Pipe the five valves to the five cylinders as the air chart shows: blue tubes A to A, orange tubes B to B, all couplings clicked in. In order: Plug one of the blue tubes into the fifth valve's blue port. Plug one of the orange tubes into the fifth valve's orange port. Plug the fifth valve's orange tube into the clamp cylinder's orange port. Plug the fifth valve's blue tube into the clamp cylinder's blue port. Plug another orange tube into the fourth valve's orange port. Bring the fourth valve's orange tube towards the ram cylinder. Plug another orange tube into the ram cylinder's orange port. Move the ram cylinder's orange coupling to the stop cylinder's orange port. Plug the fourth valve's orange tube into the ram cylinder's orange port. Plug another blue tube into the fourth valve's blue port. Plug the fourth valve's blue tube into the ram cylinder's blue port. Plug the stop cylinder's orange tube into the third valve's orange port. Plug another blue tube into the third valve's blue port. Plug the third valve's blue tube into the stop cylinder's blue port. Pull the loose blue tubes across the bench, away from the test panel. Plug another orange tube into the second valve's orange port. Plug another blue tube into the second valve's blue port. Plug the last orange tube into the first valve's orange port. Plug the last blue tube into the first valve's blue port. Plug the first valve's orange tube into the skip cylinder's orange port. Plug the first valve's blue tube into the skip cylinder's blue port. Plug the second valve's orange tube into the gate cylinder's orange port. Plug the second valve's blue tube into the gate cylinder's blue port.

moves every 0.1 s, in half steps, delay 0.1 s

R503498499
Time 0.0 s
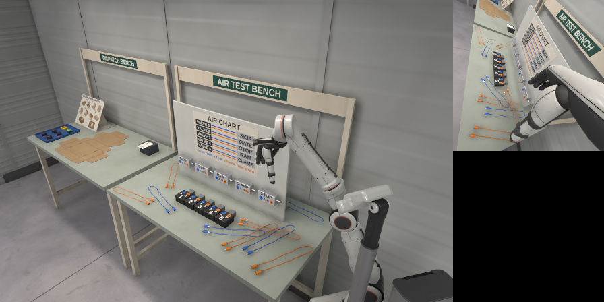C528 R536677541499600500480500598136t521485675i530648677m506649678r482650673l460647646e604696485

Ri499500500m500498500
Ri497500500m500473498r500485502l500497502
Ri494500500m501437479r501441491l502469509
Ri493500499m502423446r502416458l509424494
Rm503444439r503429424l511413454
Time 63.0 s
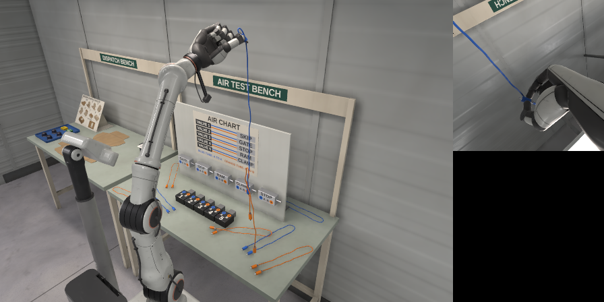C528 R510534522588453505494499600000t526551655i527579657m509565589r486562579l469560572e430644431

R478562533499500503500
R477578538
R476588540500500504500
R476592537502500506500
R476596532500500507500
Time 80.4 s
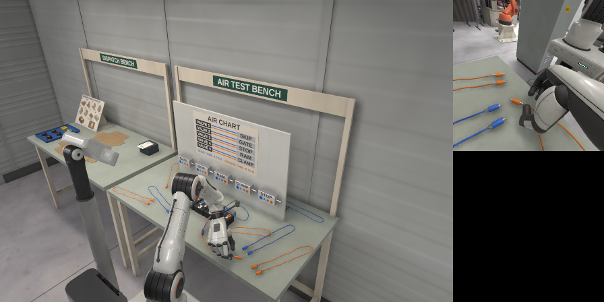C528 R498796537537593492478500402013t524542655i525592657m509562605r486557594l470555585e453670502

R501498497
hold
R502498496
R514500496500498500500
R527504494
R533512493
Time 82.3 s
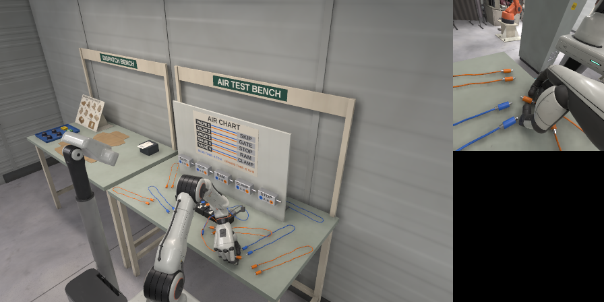C528 R505803536537593493480501402012t524542654i525591656m509562605r486557594l470555585e458674505

Rt500502500i501496500
Ri500496501
Rt499502501i500496501
Rt499503501i500496501
Rt499504500i500495500
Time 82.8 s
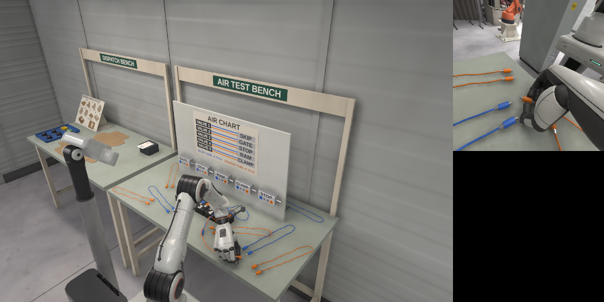C528 R505803536537593493480501402004t525547654i525583656m509562605r486557594l470555585e458674505

Rt500504500i501495500
Rt500501499i500498499
Rt500505498i501495497m500500497r500500497l500501497
Rt501509496i502491495m500499495r500500496l501500496
Rt501510496i502490495r500500496l501501496
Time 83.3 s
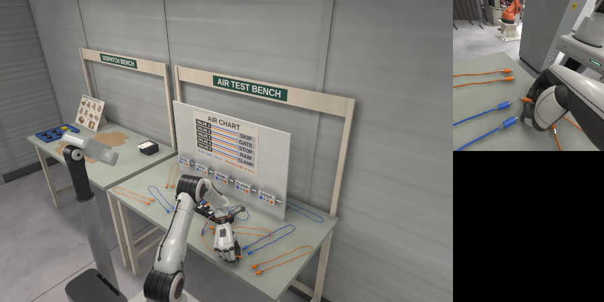C528 R505803536537593493480501402001t525549654i526580657m509562605r486557593l470555584e458674505

Rt501511496i502490495m500500495r500500496l501501496
Rm500500495r500500496l501501496
Rr500501496
Ri501490495m500500496r500501496l500501497
Rm500500496r500501496l500501497
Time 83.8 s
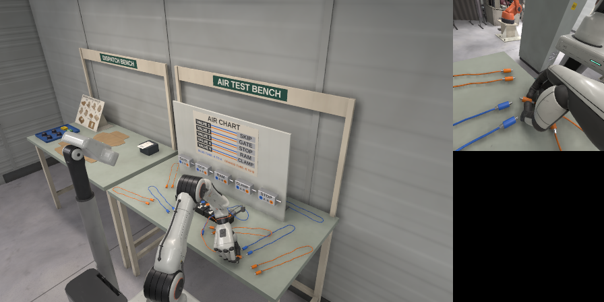C528 R505803536537593493480501402000t525550654i527579656m509561596r486557586l470557578e458674505

hold
Rm500501496r499501496l500501497
hold
hold
R501494497t502516493i503485492m500501499r500502499l500501499
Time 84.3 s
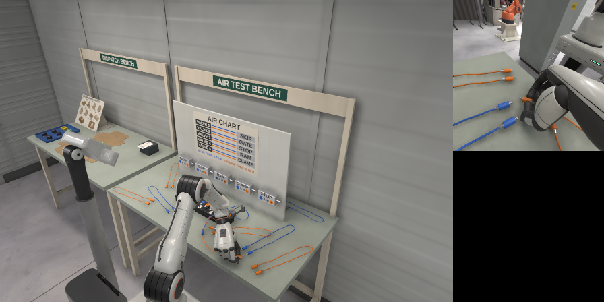C528 R505803536537593493480501402000t525550654i526579656m509562591r486559581l469558573e458674505

R501488497t503520490i504481489
R501480497t503519491i504482490m500501499r500502499
R500472496t502514494i503486493m500501498r499502498l500500499
R501462497t501510496i502490495l500501498
R499456498t501509496i502491495l500500499
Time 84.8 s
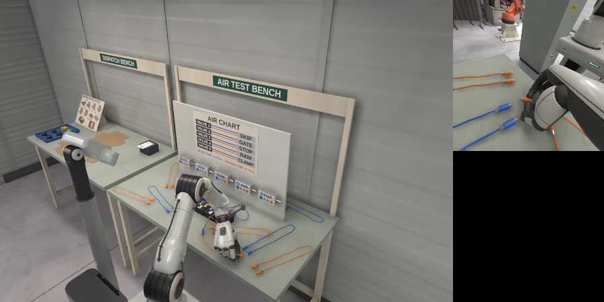C528 R505800536537593493480501402000t525551654i526579656m509564589r486561580l469559572e457672503

R499462498t501510496i501489495
R501470497t502513494i502487493m500500501l501499501
R501482497t502515493i503486492r500500501
R501490497t502511495i502489494r500501500l501500500
Rt502509496i502490495r500500499
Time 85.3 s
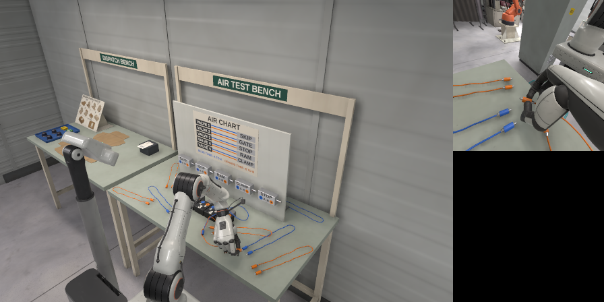C528 R505791536536593494480501402000t525551654i526579657m509564588r485562578l468559571e456668499

Rr500500499l501500500
hold
hold
hold
hold
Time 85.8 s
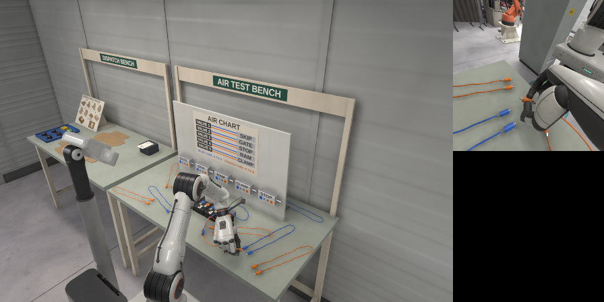C528 R505791536537593493480501402000t525550654i526579657m509564589r486561579l469559571e456668499

hold
hold
hold
hold
hold
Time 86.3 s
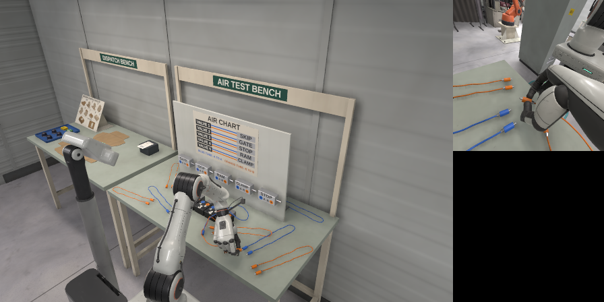C528 R505791536537593493480501402000t525550654i526579657m509564589r486561579l469559571e456668499

R500482500501502502500
R499466506505504504500
R499460513510508508500t501510495i502489494r500500501
R499462520513512513500t501510496i502490495
R497468525518516517500i502489494
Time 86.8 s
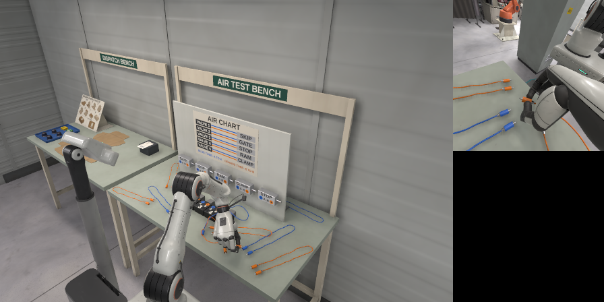C528 R505785538534594496477504403000t525550654i526579657m509564589r486561579l469559572e456665496

R497472528521518518500
R497474533522518519500t502513494i502487493
R497478533522518519500t502515493i503485492
R496482534522520519500t503517492i504484490
R497484535523520521500t503519491i504482489
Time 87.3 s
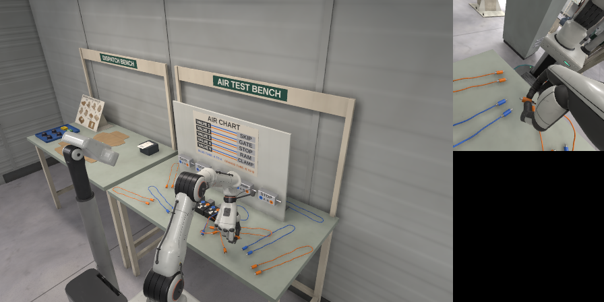C528 R503778547518598508460515410000t525551654i526579657m509564589r486561580l469559572e459664492

R496486538523518521500t503521489i501480487
R496486538525518520500i497482489
R496486538525518520500t505521489
R496486538525520520500
R495488541525520520500
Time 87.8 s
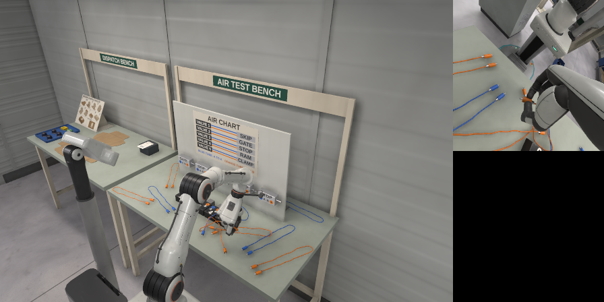C528 R501774559504596526441523423000t524551654i526578656m509564589r486561580l469559572e464664490

R495488541525518520500
R495488541525518520500
R493490540525520520500
R494492542525520520500
R494490542525520520500
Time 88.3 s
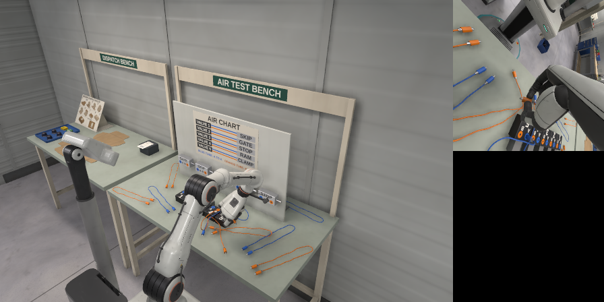C528 R499771572494589546424525441000t525551654i526578656m509564589r486561580l469559572e469665489

R495490541525518520500
R493492538525518520500
R495492537525520520500
R493492538525520520500
R494492539525520520500
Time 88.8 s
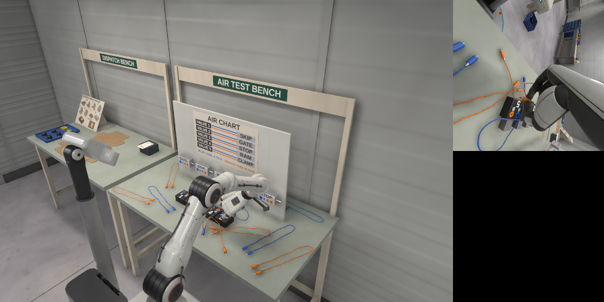C528 R498768584489577563412521458000t526551654i526578656m509564589r486561580l469559572e473667488

R495492537524520518500
R496492534524520518500
R493494533525518520500
R493496533525518520500
R495496532524520518500
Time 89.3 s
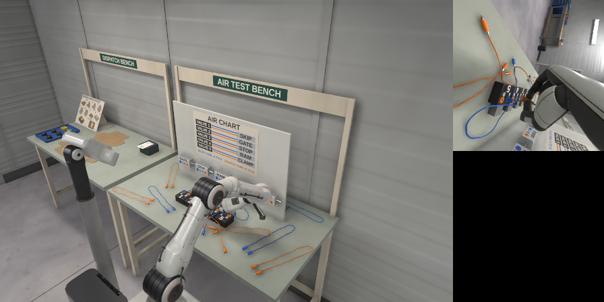C528 R496765597490558581402509481000t526551654i526579656m509564589r486561580l469559572e475668488

R493498530524520518500
R494500528522518519500
R495506522519516514500
R496510517515514512500
R497512509510508508500
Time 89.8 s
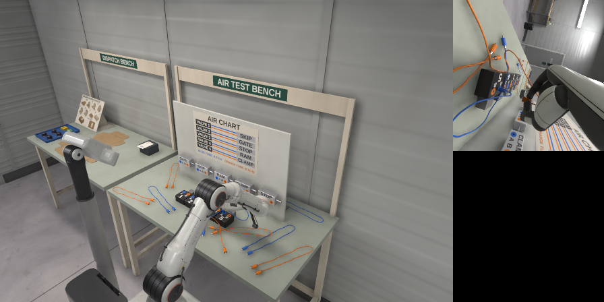C528 R496764607496541591400495498000t526551654i526579656m509564589r486561580l469559572e477671490

R498514504508504505500
R498508501t503519490i504483490r500500499
R497506499501502502500t502515493i503486493m500500499r500501498l500501499
Rt501510495i502491495m500501498
Rt501509496m500500499
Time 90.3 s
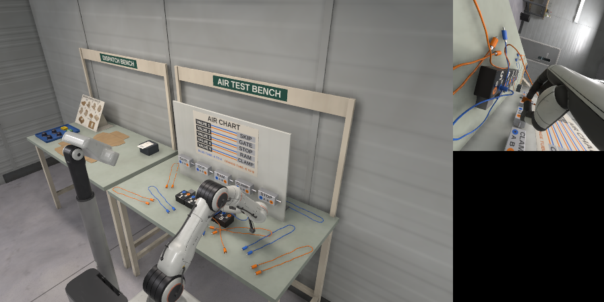C528 R496766609499535594400491502000t526551654i526579657m509564589r486561579l469559572e479674492

Ri501491495r499500500l501500501
Rm500499501
R501500497502500499500
R500512496505500497500
R500528496506500494500
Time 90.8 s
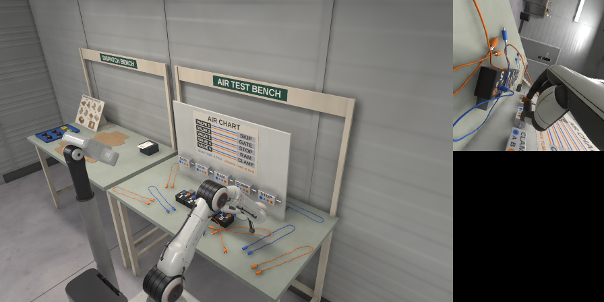C528 R496767609499535594400491502000t525551655i526579657m509564588r485562579l468560572e479674492

R500544496509500492500
R500556496509500492500
R498554494506500494500t502511495m500500501l501499501
R498540497504500495500
R498526497t501513494i502488494r500499500
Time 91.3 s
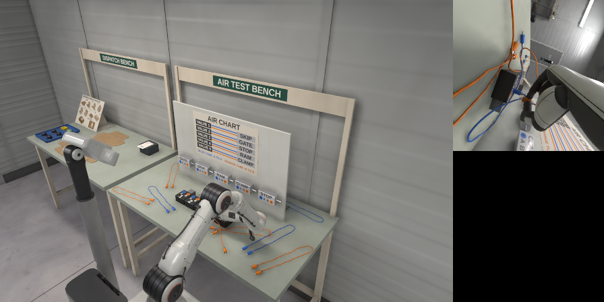C528 R496778608501529596400497502000t526551655i526579657m509564588r485562579l468560572e482680496

R499520498t501509495i502491495
R501512497t501510495i502490495
R501508497i502491495
R501506497
R499508498t501510496
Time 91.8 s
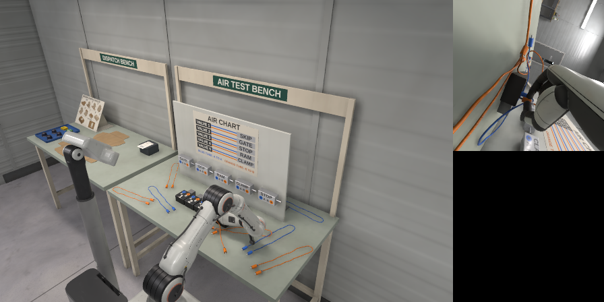C528 R496784608501528596400498502000t525551654i526579657m509564589r485561579l469559572e484683497

R499508498t502511495i502490494
R499510498t502513494i502488493
Rt503515493i503486492
Rt503517492i503484491
R498506497t503519490i503482489
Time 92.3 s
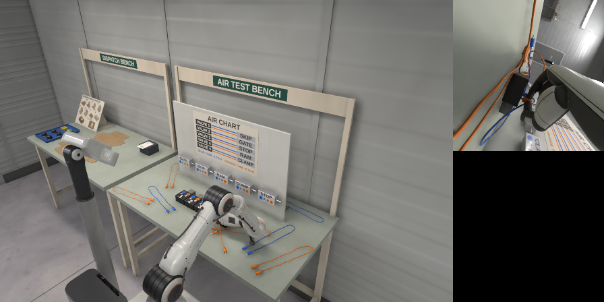C528 R496785608501528596400498502000t525551654i526579657m509564589r485561579l469559572e484684498

Rt503520489i503480487
hold
hold
Rt505520489
hold
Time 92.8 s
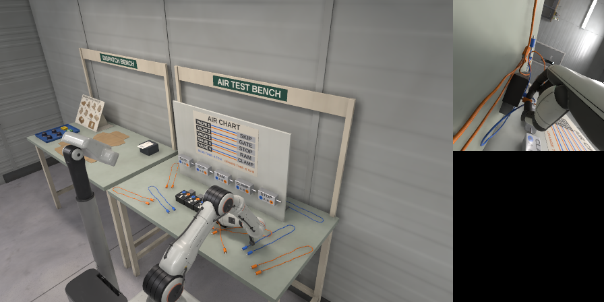C528 R496785608501528596400498502000t524551654i527579657m509564589r485561579l469559572e484684498

hold
R499506498498500501500
R502508499496500500500
R502512499
R502514499497500499500
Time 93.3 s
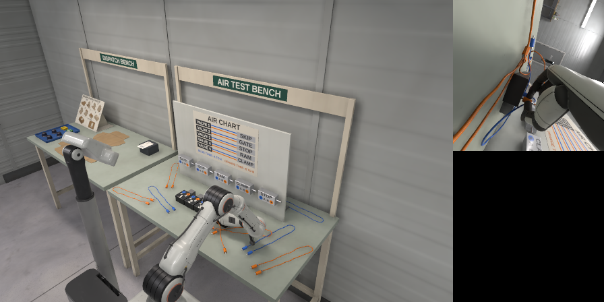C528 R496785608501529596400498502000t524552654i526579657m509564589r485561579l469559572e484684498

R503516498496500500500
R504518500494500499500
R504520500t503520490
R506516501
R507514500
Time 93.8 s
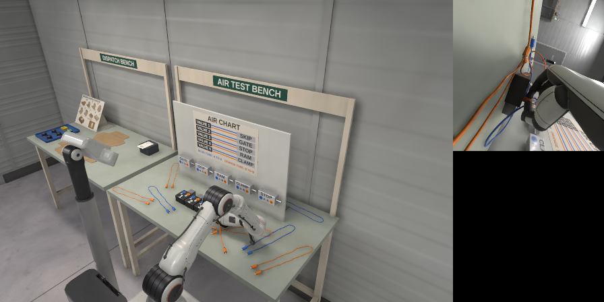C528 R496787609501532595400498502000t524552654i526580657m509564589r485561579l469559572e484685498

hold
hold
R507514500
R507516500
R506516498
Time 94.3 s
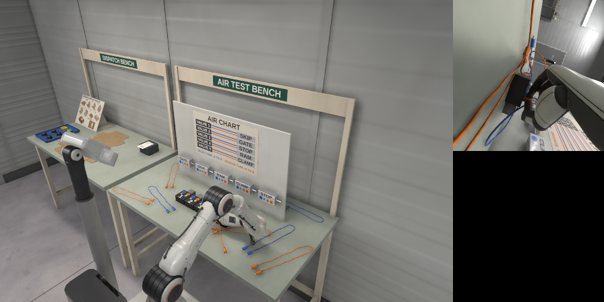C528 R496787609501533595400498502000t524553654i526581657m509564589r485561579l469559572e484685498

R508516497
R507516500
R506516501
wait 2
R503512501t502509495i502488494
R502506499t500499500i500499500l500500501
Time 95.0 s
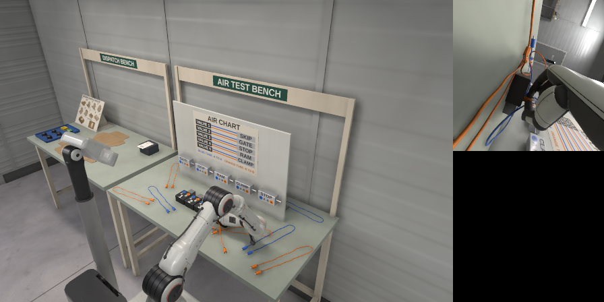C528 R497787608501532595400498502000t523553654i526581657m509564589r485561579l469559572e484685498

R502504499i500501500l500500501
R502500499t500498500i500502500l501500500
Rt500498500i500502500l501500500
Rt500497500i500502500
R500498493t501492501i499508500m500499506r500498505l501498503
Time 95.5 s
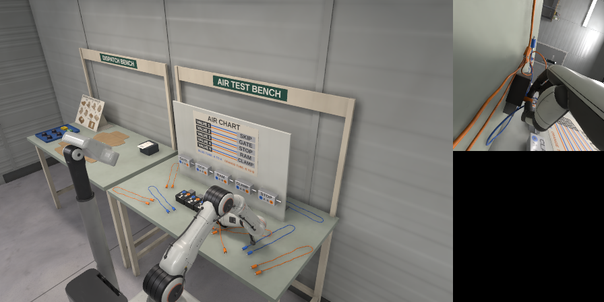C528 R497787608501533594400498502001t523551654i526584657m509564589r485561579l468559572e484685498

R499498484t501492501i499510500m500499508l501497505
R500498474i499507499m499499508r500498510l501497508
R499496465t500497500i499501499m499500508r500498507l501500505
R498486461m500499508r500500505l501500503
R497476459r500500503l501500502
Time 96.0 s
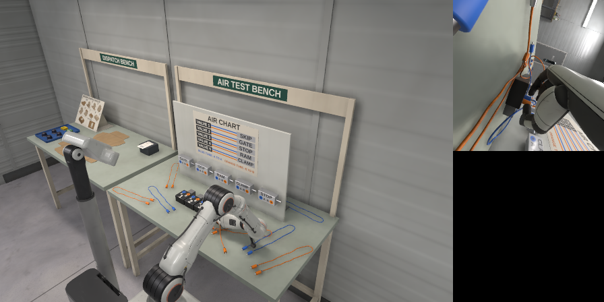C528 R497787602502532595400498502014t524542655i524593656m509562600r486558589l469556580e484682496

R500462467i500499500m500500503r500500503l500500502
R499454477m500500502r500500503l500500502
R499458487r500499502l501500502
R500470493l501500502
R501484497
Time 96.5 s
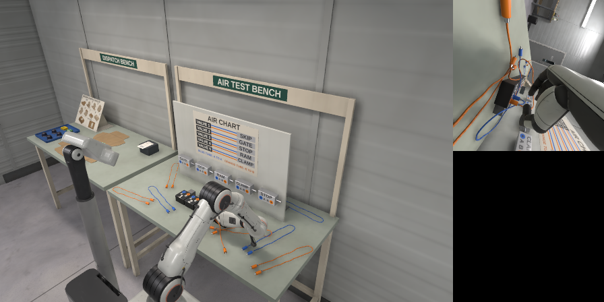C528 R496777596502533595400499502013t524542654i524592656m509561605r486557593l470556583e482674489

R499494498l500499501
hold
hold
R498484494505498497500l501500500
R500472488508496490500
R499464487511494484500
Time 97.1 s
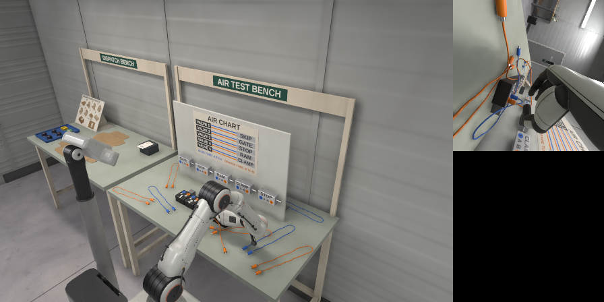C528 R496775596501531595400499501013t524542654i524592656m509561606r486557593l469555585e481672488

R499466487513490480500
R499466487518488476500
R499468487519486474500
R497470488520486473500
R498474489520484473500
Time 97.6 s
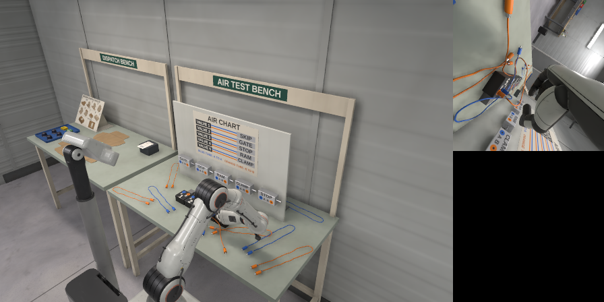C528 R496765592497518598402520494013t524542654i524592656m509561606r486557593l470555584e478667484

R498476489519484474500
R498476489519484474500
R498478489520484473500
R499480491520484473500
R499480491521484474500
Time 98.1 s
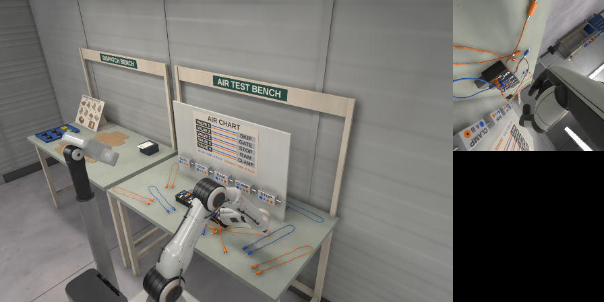C528 R495758590485502599413547486013t524542654i524592656m509561606r486557593l470555584e477665481

R498482489521484474500
R498484489519484474500
R499482491520484473500
R499482491521484474500
R499486491520484475500
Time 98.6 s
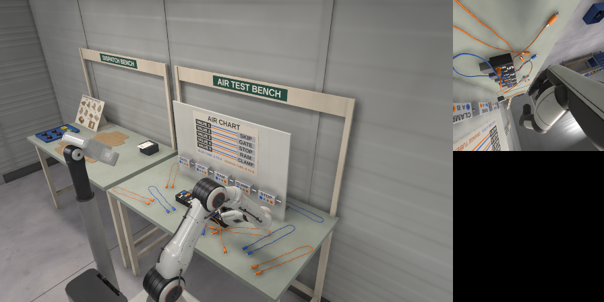C528 R493753587469488594430570486013t524542654i524592656m509561606r486557593l470555584e477664480

R498486489520482475500
R499486491520482475500
R499488491521484477500
R499488491523482476500
R499488491523482476500
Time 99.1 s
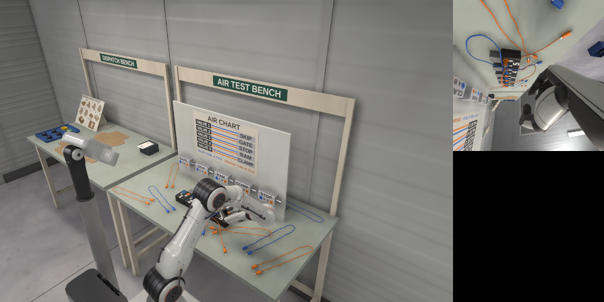C528 R492749585450480585451587491013t524542654i524592656m509561606r486557593l470555584e477664479

R499488491520482475500
R498490489520482475500
R499488491523480476500
R499490491523480476500
R499490491521482477500
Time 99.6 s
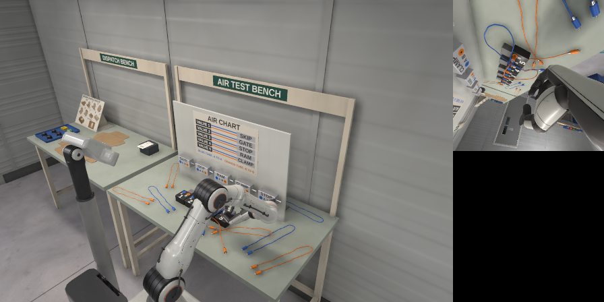C528 R491747582433479571471596501013t524542654i524592656m509561606r486557593l470555584e478665479

R499492491521480477500
R499492491521480477500
R498492494522480479500
R497492492522480479500
R499494491522480479500
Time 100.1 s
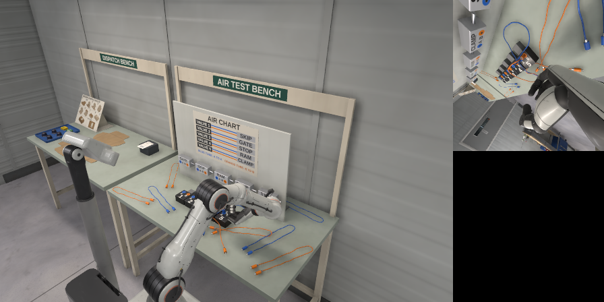C528 R490745579415483551493598520013t524542654i524592656m509561606r486557593l470555584e479666480

R499494491522478479500
R499494491522478479500
R497494492520478480500
R497494492520478480500
R497496492520478480500
